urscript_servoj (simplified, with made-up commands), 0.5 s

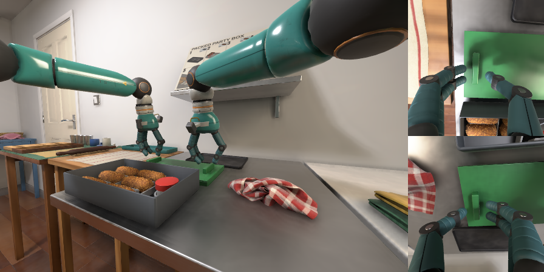R joints 124 -3 -67 33 73 -88 -27, 569 197 57, 20 -1 -98, 2 100 -1, 34, tips 0 -25 145, 12 26 146, -12 26 146. L joints 86 89 -55 88 -89 79 -69, 578 432 62, 20 -1 -98, -2 -100 0, 34, tips 0 26 145, 12 -25 146, -12 -25 146. Torso joints 370. Base. Head 24 4. Camera 177 37 159, 91 40 -7, 40 -92 0
right: servoj([2.1631, -0.0591, -1.1774, 0.5781, 1.2814, -1.5359, -0.4681])
right: rq_move(187)
right: set_thumb([0.000, -0.025, 0.145])
right: set_index([0.012, 0.026, 0.146])
right: set_middle([-0.012, 0.026, 0.146])
left: servoj([1.5083, 1.5458, -0.9597, 1.5427, -1.5599, 1.3817, -1.1988])
left: rq_move(187)
left: set_thumb([0.000, 0.026, 0.145])
left: set_index([0.012, -0.025, 0.146])
left: set_middle([-0.012, -0.025, 0.146])
set_torso([0.370])
set_base([0.000, 0.000, 0.0000])
set_head([0.4147, 0.0695])

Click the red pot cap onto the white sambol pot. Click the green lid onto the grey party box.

right: servoj([2.1604, -0.1496, -1.1762, 0.3675, 1.2707, -1.4663, -0.5881])
right: rq_move(221)
right: set_thumb([0.000, -0.018, 0.143])
right: set_index([0.012, 0.020, 0.145])
right: set_middle([-0.012, 0.019, 0.145])
left: servoj([1.4646, 1.5206, -0.9731, 1.5323, -1.5853, 1.3246, -1.1963])
left: rq_move(195)
left: set_thumb([0.000, 0.024, 0.145])
left: set_index([0.012, -0.024, 0.146])
left: set_middle([-0.012, -0.024, 0.147])
